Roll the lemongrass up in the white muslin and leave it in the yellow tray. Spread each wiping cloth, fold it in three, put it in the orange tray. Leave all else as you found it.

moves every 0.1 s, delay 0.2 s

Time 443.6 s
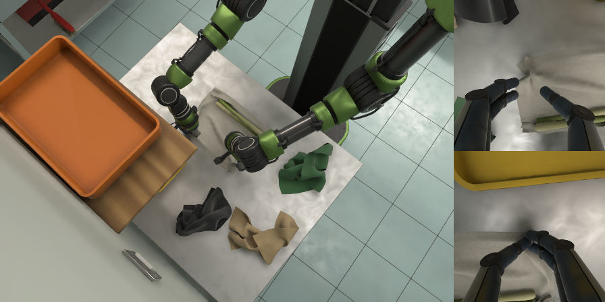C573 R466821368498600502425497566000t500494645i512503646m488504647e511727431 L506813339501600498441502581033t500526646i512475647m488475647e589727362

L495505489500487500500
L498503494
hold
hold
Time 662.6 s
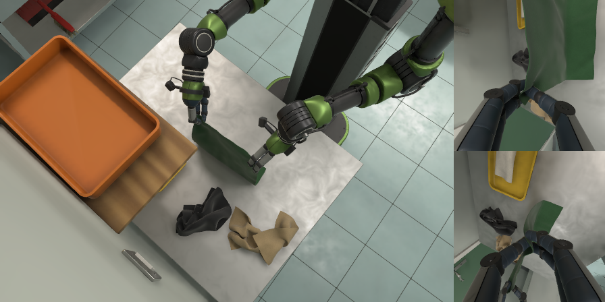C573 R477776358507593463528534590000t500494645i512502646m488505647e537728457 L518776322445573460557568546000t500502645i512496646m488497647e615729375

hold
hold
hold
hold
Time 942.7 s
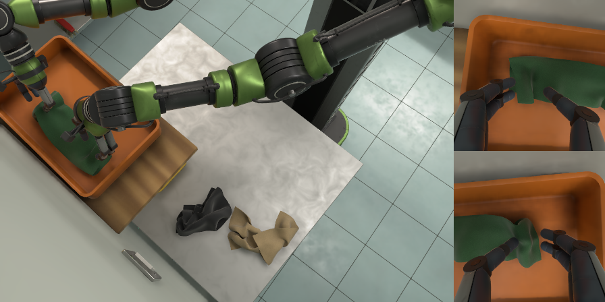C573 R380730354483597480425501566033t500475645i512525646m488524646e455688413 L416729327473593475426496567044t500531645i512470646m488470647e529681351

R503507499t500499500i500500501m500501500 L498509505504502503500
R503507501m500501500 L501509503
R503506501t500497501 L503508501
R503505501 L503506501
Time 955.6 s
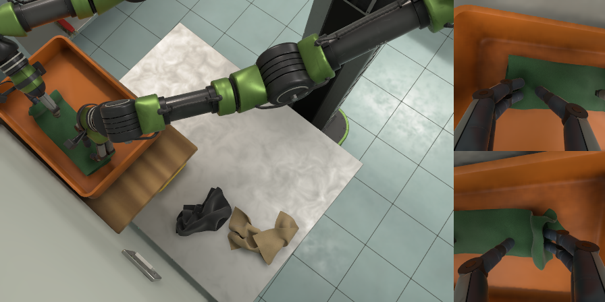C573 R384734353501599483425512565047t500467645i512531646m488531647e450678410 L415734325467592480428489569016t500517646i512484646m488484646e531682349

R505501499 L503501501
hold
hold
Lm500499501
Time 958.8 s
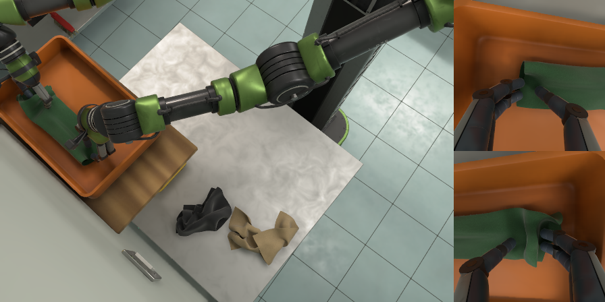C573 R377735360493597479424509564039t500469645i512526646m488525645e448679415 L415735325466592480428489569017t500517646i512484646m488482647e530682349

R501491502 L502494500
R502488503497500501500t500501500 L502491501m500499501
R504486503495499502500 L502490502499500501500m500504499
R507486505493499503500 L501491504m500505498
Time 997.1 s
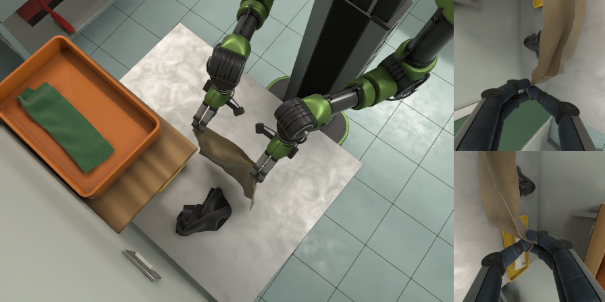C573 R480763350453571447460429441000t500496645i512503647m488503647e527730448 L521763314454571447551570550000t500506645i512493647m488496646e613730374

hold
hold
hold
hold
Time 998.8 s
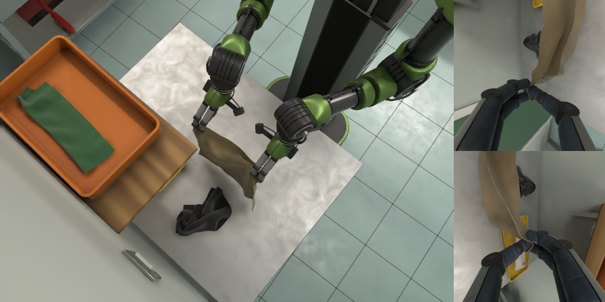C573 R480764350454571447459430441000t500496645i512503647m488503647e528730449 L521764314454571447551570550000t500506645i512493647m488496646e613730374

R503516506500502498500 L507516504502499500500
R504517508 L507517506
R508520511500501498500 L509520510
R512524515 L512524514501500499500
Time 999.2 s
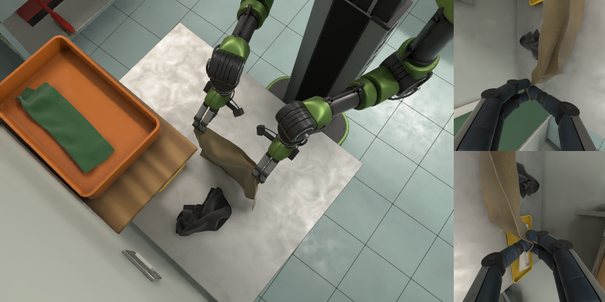C573 R481769352454572448457431442000t500496645i512503647m488503647e528729451 L523769315454572448550569552000t500506645i512493647m488496646e615729375

R516525518501500499500 L516526518
R518525520501500499500 L517524520501500499500
R518524521 L519523521
R518523522501500499500 L519523521501500500500
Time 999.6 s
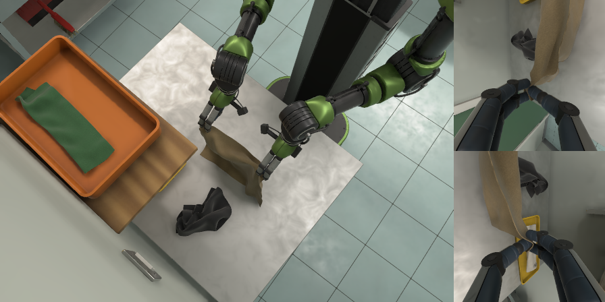C573 R485777357455573449456432442000t500496645i512503647m488503647e530729457 L528777320455573448551568552000t500506645i512493647m488496646e621729378

R519523522 L519524522501500499500
R519523522501500499500 L519524522
R519523522 L519523522501500499500
R518524522 L519523521
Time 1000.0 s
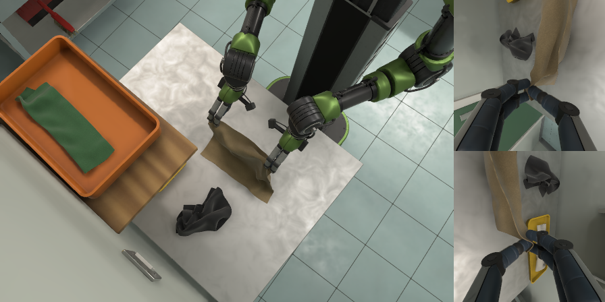C573 R492786364456574449455433441000t500496645i512503647m488503647e532727465 L534786328456574449552567553000t500506645i512493647m488496646e629727381

R518524522 L519524521
R518524522501500499500 L518524521501501500500
R518523522 L518524522
R518524521 L518524522501500500500
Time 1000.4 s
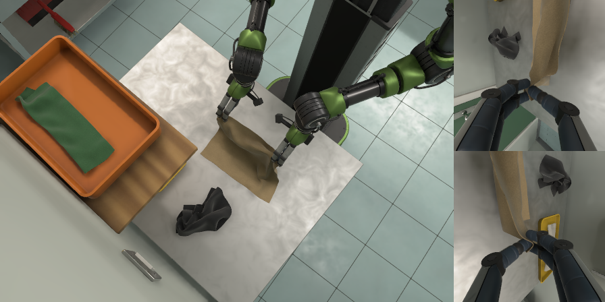C573 R498794372456574450455433441000t500496645i512503647m488503647e532726472 L540794335456574450552567554000t500506645i512493647m488496646e636725381

R519524521 L518523521501500499500
R518523520 L518523520
R515518518 L515518517
R510513513500499499500 L512514513501500500500
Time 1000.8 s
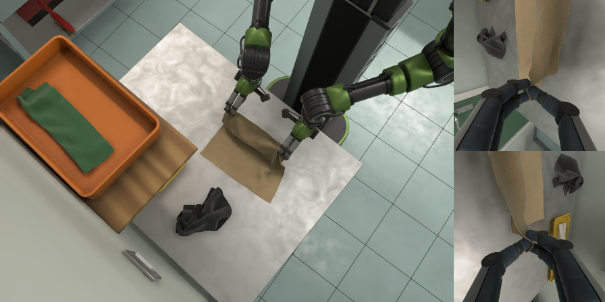C573 R505803379456575450454434440000t500496645i512503647m488503647e530724478 L547802342457575450552566554000t500506645i512493647m488496646e641724380

R506507508
L503503503
R501501501
hold
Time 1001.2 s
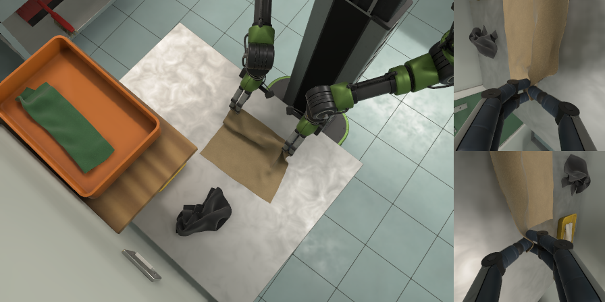C573 R507806382457575450454434440000t500496645i512503647m488503647e529723480 L550806345457576451552565555000t500506645i512493647m488496646e644723379

hold
hold
hold
hold
L499500500
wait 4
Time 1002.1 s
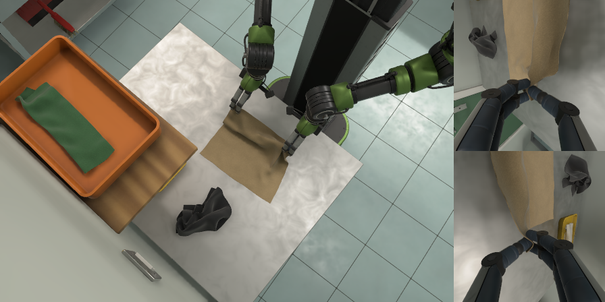C573 R507806382457575450454434440000t500496645i512503647m488503647e529723480 L549806345457576451552565555000t500506645i512493647m488496646e644723379

R502501502501501500500 L503501499
R503503503 L507502499
R505506505501501499500 L512503498501499500500
R506508507500501498500 L515504498502498500500
R507508508 L517506500
R507508509499501499500 L517508503501498501500
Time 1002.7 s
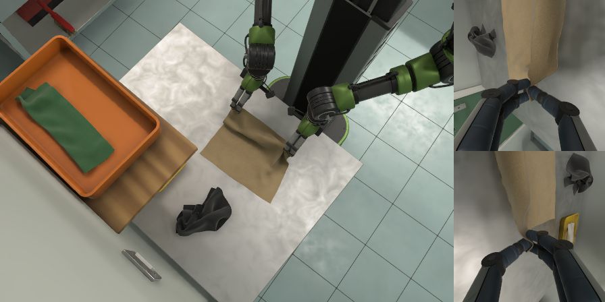C573 R508807383457576451453435440000t500496645i512503647m488503647e528723480 L552807345457576451552565555000t500506645i512493647m488496646e645722381

R507509508499501499500 L515510506
R507510509500502499500 L514511508
R506510508500502499500 L513511509
R506509508 L511511509
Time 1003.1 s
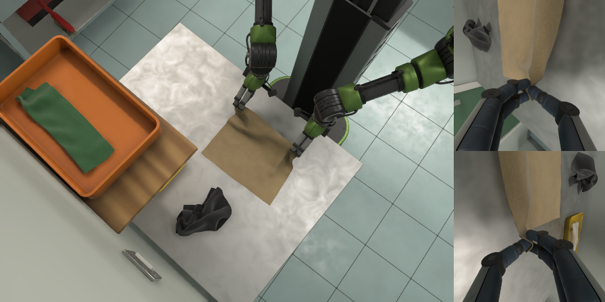C573 R511810386458576451451435441000t500496645i512503647m488503647e526722482 L557810346458576451550565557000t500506645i512493647m488496646e649720382

R505507507499501499500 L509509508
R504506506 L507507506
L504504504
hold
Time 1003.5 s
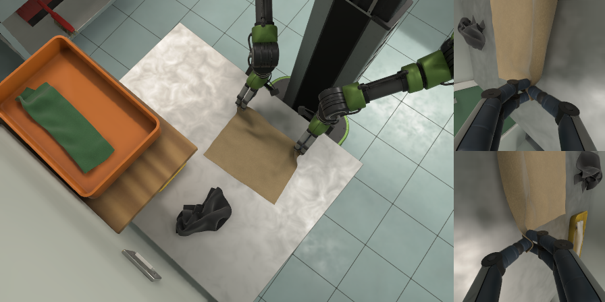C573 R513813388458577452450436442000t500496645i512503647m488503647e525722483 L561813348458576451550565557000t500506645i512493647m488496646e651720380

hold
L501500500
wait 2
R500501501 L501501500501500499500
R500503502 L502503501502499499500
R501505502501499501500 L502505502503499499500
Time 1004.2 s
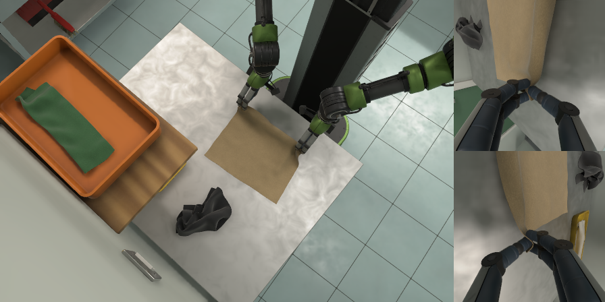C573 R513814389458577451449436443000t500496645i512503647m488503647e525722483 L561814349458576451550565557000t500506645i512493647m488496646e651720380

R502507503 L503506503504498499500
R502508503501499501500 L504507503504498498500
R502508503 L504508503505498498500
R502508503501499501500 L504508504505498498500
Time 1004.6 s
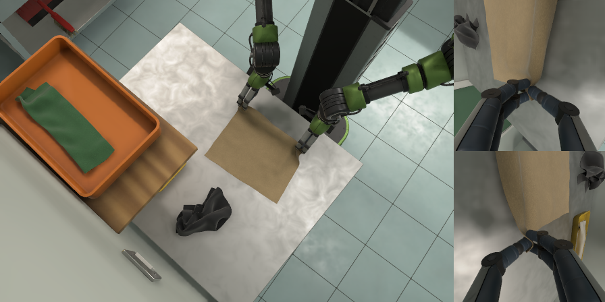C573 R514816389458577451450436442000t500496645i512503647m488503647e524722482 L562816350459579453550562561000t500506645i512493647m488496646e650720381

R502508503 L503508503505498498500
R501507503 L503507503504498499500
R501505502500499500500 L502505502503498499500
hold
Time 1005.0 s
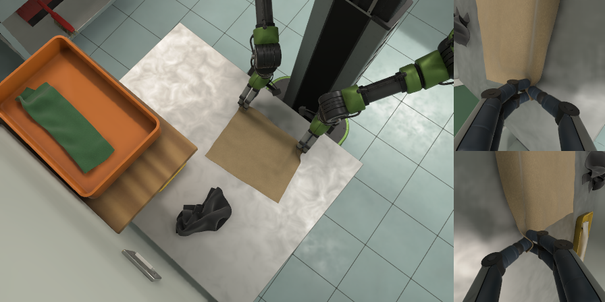C573 R515819390458577452451436441000t500496645i512503647m488503647e523722481 L563819351462582457550557565000t500506645i512493647m488496646e648721382

hold
hold
R500499502t500523486i500480489m500480489 L500500500502500498500
Rt500514491i500489493m500489493 L500500500504500496500
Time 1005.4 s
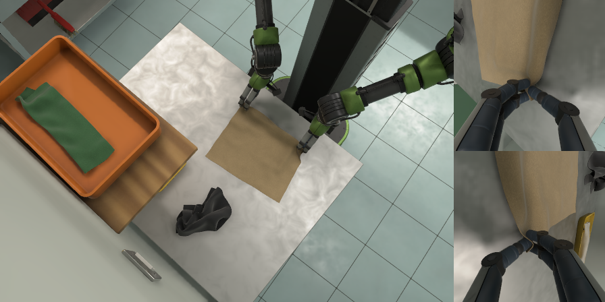C573 R515820390458577451452436441000t500496645i512503647m488503647e523722481 L564820352463583458549556567000t500506645i512493647m488496646e648721382

R501498502t500495498i500506498m500507498 L500500500507500494500
R501498502t500484501i500516500m500516500 L500501499509499492500
R501497502t500480502i500515500m500515500 L500501499510499491500
R501497501t500482502i500517501m500517501 L499501499511499491500
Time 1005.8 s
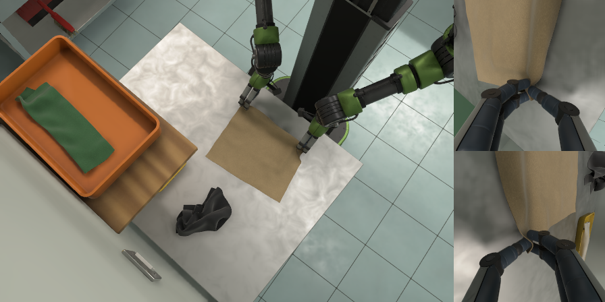C573 R515819391458577451452436441000t500491644i512509646m488509645e522722482 L564820352469588464552548571000t500506645i512493647m488496646e644722384

R502497501t500492500i500509500m500509500 L499501500511499491500
Rt500498500 L499501499512499490500
R502498501i500501500m500501500 L499501499511499490500
R502497501 L500501499511499490500
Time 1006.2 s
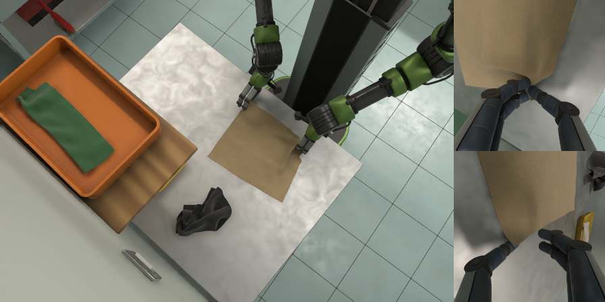C573 R516818392458577451452436441031t500475645i512523646m488523646e522722483 L564821352479595475556532577000t500506645i512493647m488496646e636725385

R502497502 L500501500511499490500
R502497502 L500501500511499491500
R504497505 L499501500509499492500
R506496507 L500501499507499494500
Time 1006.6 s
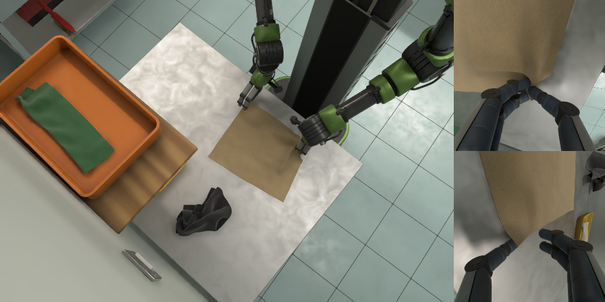C573 R516818392458577451452436441031t500476645i512523646m488523646e521721483 L564821352491599488557515580000t500506644i512493647m488496646e628727382

R505496507
hold
hold
hold
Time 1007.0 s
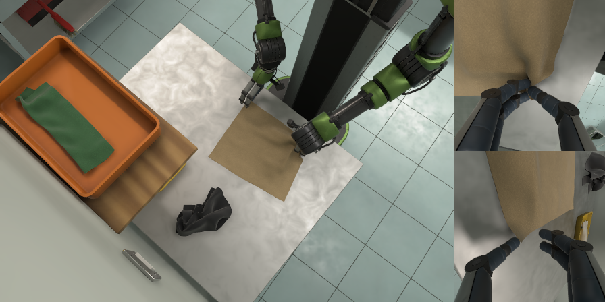C573 R518816394458577451452436441031t500476645i512523646m488523646e519721485 L564821352496600494557507582000t500506644i512493647m488496646e623728381

R501500500
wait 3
R501500499
L501501501
hold
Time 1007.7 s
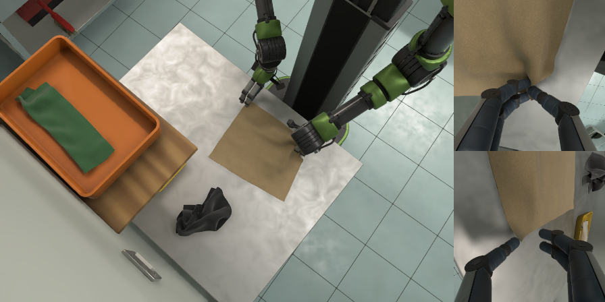C573 R518817394458577451452436441031t500476645i512523646m488523646e519721485 L564821352496600494557507582000t500506644i512493647m488496646e623728381

R501500500
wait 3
R500498500501500500500t500494500i500506500m500506500 L501500501t500481489i500517492m500515492
R500496500502500499500 L502501502t500497496i500502497m500499497
R500494500502500498500 L503501503t500517501i500484500m500487500
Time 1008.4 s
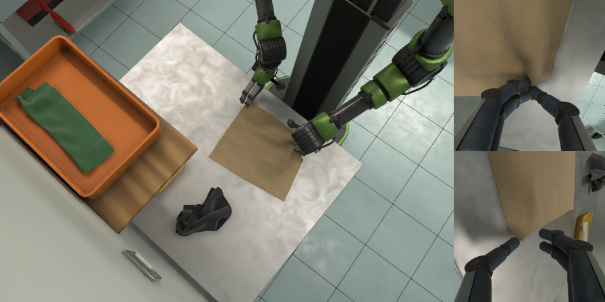C573 R518817394458577451452436440031t500475645i512524646m488523646e518721484 L564822352496600494557507582000t500506644i512493647m488496646e624728381

R501492500503500498500 L503501503t500524501i500480500m500480500
R501491500504500497500 L503500504t500525502i500478501m500475501
R500490499504500497500 Lt500513501i500488501m500484501
R500490499505500496500 L502500504t500504500i500495500
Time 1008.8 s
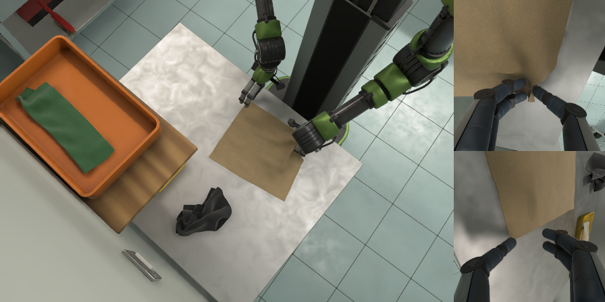C573 R518815394460579454450439439042t500470646i512529646m488529646e520721485 L565822353496600494557507582026t500523645i512478646m488482646e625728381

R500491500506500495500 L502500503m500498500
R499494499507500495500 L503500504
R499496499507499494500 L503500503
R499498497508498494500 L503500504
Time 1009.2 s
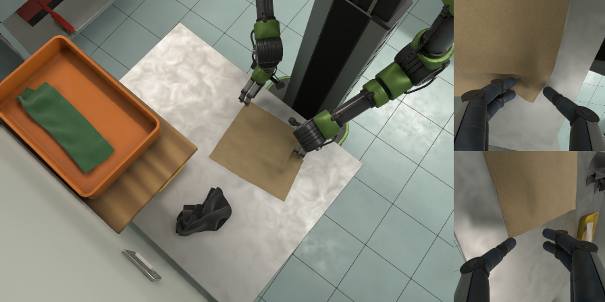C573 R518811394464584459447445435043t500470646i512529646m488529646e524721484 L566822354496600494557507582043t500531645i512471647m488470646e626728381

R499499496508498493500 L503500504
R498500495508498494500 L503500504
R498500495508499494500 L503500503
R498500493508499494500 L501496501
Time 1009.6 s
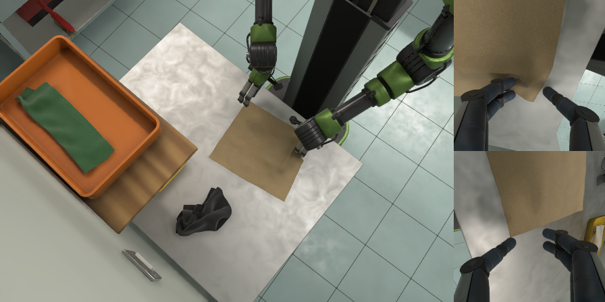C573 R518811393472590466445456429043t500470646i512529646m488529646e528723479 L567822356496600494557507582043t500531645i512470647m488470646e627728382

R497500492508498493500 L500490500
R497501491508498493500 L497486497499500501500
R497502491508498493500 L495484494498500502500
R496502490508498494500 L491484491496500503500
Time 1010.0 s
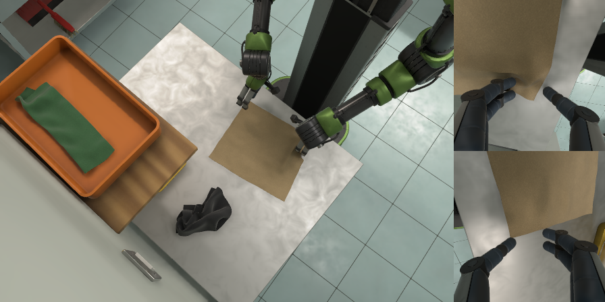C573 R517811391479594474443467424043t500470646i512529646m488529646e530726472 L567820356496600494557507582043t500531645i512470647m488470646e628727382

R496502490508498494500 L489485489496500503500
R497502491506499495500 L490488490497500502500
R498502493505499496500 L492491492498500501500
hold
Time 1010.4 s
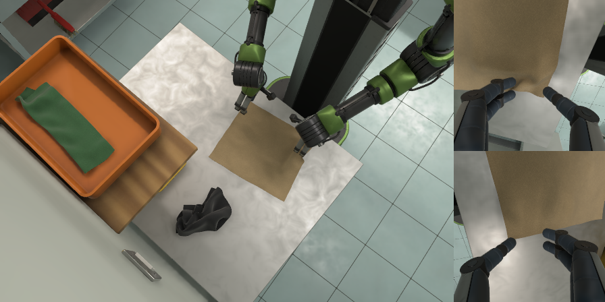C573 R516812388487598483443479421043t500470646i512529646m488529646e530728463 L564815353493599490557512581043t500531645i512470647m488470646e628727383

hold
hold
R500499501
hold
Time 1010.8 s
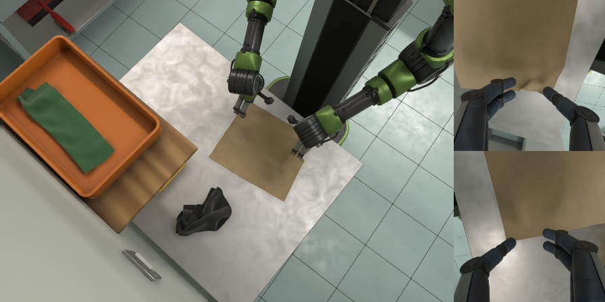C573 R516813386490599486443483419043t500470646i512529646m488529646e530728460 L562813351492599489557513581043t500531645i512470647m488470646e628727382

hold
hold
R499502495501500500500t500501500 L497503500501499500500
R498505489502499499500t500504499i500497500m500497500 L493507499502498499500t500496500i500503500m500503500
R497509481504497498500t500501500i500500501m500501500 L489512498504496498500t500500501i500501500m500500501
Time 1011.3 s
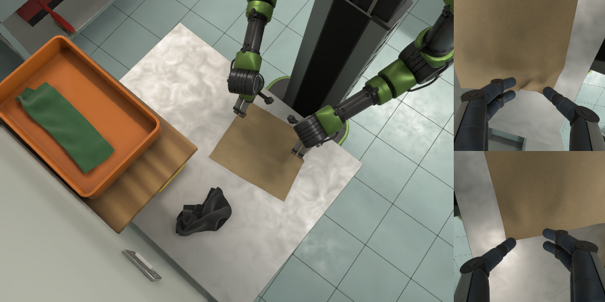C573 R515813386490599486443483419043t500470646i512529646m488529646e530729460 L562813351492599489557513581043t500531645i512470647m488470646e627727382

R496512477505496497500i500499500m500499500 L488516498505494497500t500496499i500504499m500503499
R496515479506496496500 L490516498505495497500t500501500i500499500m500500501
R497516485507496496500 L495513499504498498500i500499500m500501500
R499515492506497496500 L499511500503499498500m500499500
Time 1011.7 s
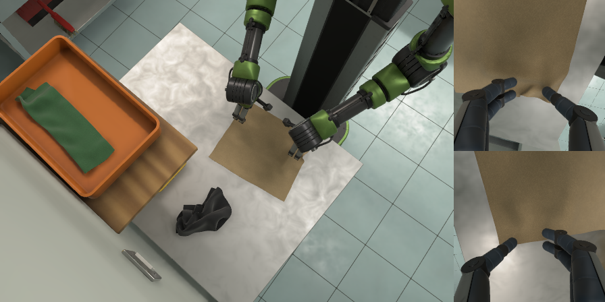C573 R514816380493599490446488417040t500471645i512528647m488529646e527730448 L559818351495600493553508584039t500528645i512473646m488472646e620729379

R500513497504499497500 L501510501502500498500
R501510500503500498500 L501508501502500498500
R500507501 L501505501
R500504500501500499500 L500503500
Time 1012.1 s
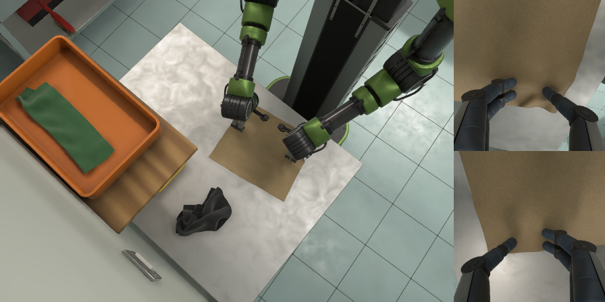C573 R514821377498600497448496415040t500471645i512528646m488528646e525730440 L558822350498600497552504585041t500530645i512472646m488472646e617729377

L500502501501500500500
hold
Rt500499500
hold
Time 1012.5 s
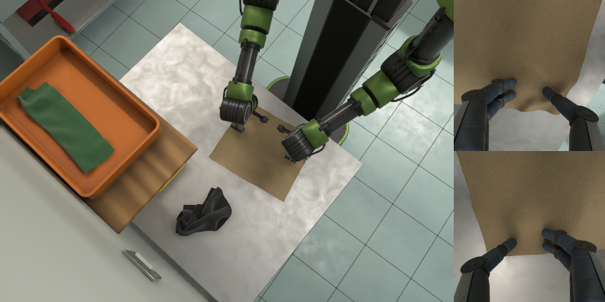C573 R514822377499600499447498415040t500471645i512528646m488528646e524729438 L558822350499600499552502585041t500529645i512472646m488471646e616729376

hold
R500501500t500504500i500495500m500496500 L500501500t500496500i500504500m500504500
R499501499 L499501498
R498501498i500495500m500496500 L499501497t500496500i500504500m500504500
R498501497t500503500i500495500m500496500 L499501497t500496500i500504500m500504500
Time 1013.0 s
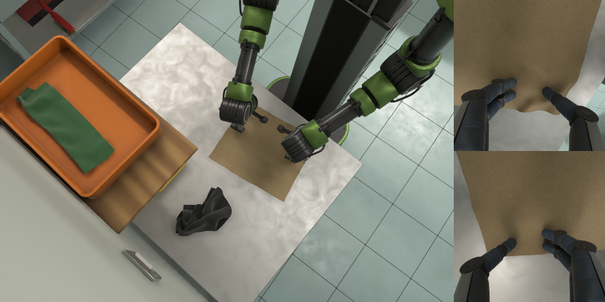C573 R514822377499600499447499415037t500472645i512526646m488526646e524729438 L558822350499600499552501585038t500528645i512473646m488473646e616729376

R498501497t500503500i500495500m500496500 L498501497t500496500i500504500m500504500
R498501497t500503501i500495500m500496500 L498501497t500496500i500504500m500504500
R498501497t500503501i500495500m500496500 L498501497t500496500i500504500m500504500
R499501497t500503501i500495500m500496501 L499501497t500496501i500504501m500504501
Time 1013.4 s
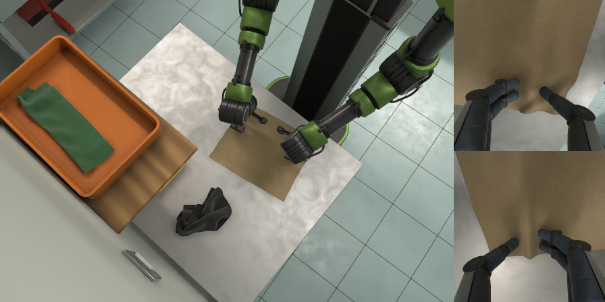C573 R513822376499600499447498415028t500476645i512520646m488521646e524729437 L557822349499600499552502585028t500524645i512478646m488478646e615729376

R499502498t500504500i500495500m500496500 L499501497i500504501m500504501
R499502498t500504500i500495500m500496500 L499501497t500496500i500504500m500504500
R498502497t500504500i500495500m500495500 L498502497t500495500i500505500m500505500
R498502497t500504500i500495500m500495500 L498502497t500495500i500505500m500505500
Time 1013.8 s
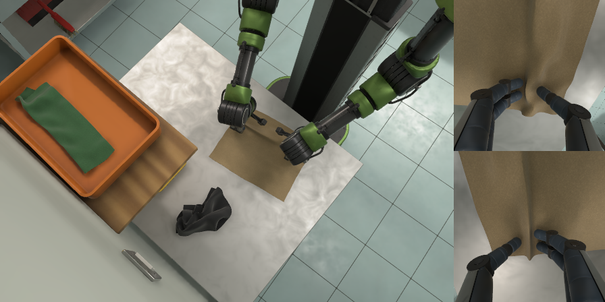C573 R512822375499600499447498415019t500480645i512514647m488517647e524729436 L556822348499600499552502585019t500520646i512483647m488483647e614730375

R498501497t500504501i500495500m500495500 L498502497t500496500i500505500m500505500
R498501497t500503501i500495500m500495500 L499502497t500496500i500505500m500505500
Rt500503501i500495500m500496500 L499502498t500496500i500505500m500505500
R498502498t500504500i500495500m500495500 L499501498t500496500i500504500m500504500
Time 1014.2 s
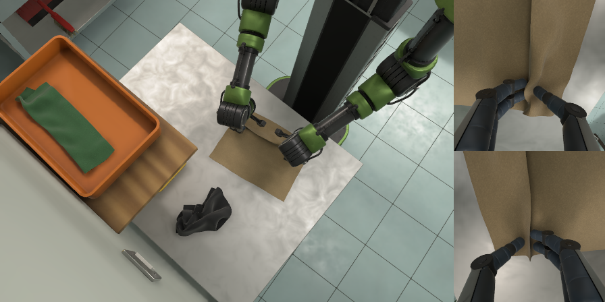C573 R512822374499600499447498415008t500485645i512509647m488511646e523729434 L556822347499600499552502585008t500514645i512489646m488489646e613730374

Rt500505500i500495500m500495500 Lt500496500i500504500m500504500
Ri500494500m500495500 Lt500496500i500504500m500504500
R500502500t500499500m500495500 Lt500496500i500505500m500504500
Ri500496499m500494500 L500502500t500501500i500505500m500505500
